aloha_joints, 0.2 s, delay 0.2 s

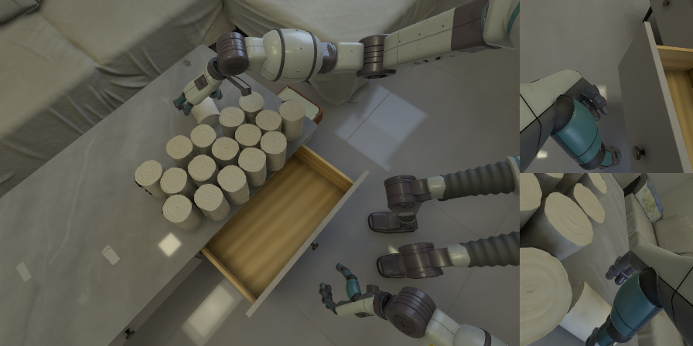R joints 52 34 -7 96 27 -64 -21, 806 -435 564, 16 -35 -92, 91 41 1, 104, tips 22 -3 154, 30 121 155, 6 122 154. L joints 12 44 -32 125 -2 -53 127, 408 147 401, 22 -69 -70, -55 -68 50, 60, tips 21 -17 153, 30 -98 154, 6 -98 154. Torso joints 253. Camera 604 155 1317, 2 -39 -92, -100 4 -4
[0.212, 0.763, -0.566, 2.179, -0.034, -0.920, 2.214, 0.51, 0.021, -0.017, 0.153, 0.030, -0.098, 0.154, 0.006, -0.098, 0.154, 0.916, 0.587, -0.120, 1.675, 0.469, -1.121, -0.375, 0.87, 0.022, -0.003, 0.154, 0.030, 0.121, 0.155, 0.006, 0.122, 0.154, 0.253]

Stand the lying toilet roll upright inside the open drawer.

[0.212, 0.763, -0.566, 2.179, -0.034, -0.919, 2.214, 0.50, 0.022, -0.018, 0.152, 0.030, -0.098, 0.154, 0.006, -0.098, 0.154, 0.906, 0.568, -0.137, 1.550, 0.471, -0.995, -0.420, 0.83, 0.022, -0.001, 0.153, 0.030, 0.117, 0.154, 0.006, 0.115, 0.154, 0.253]
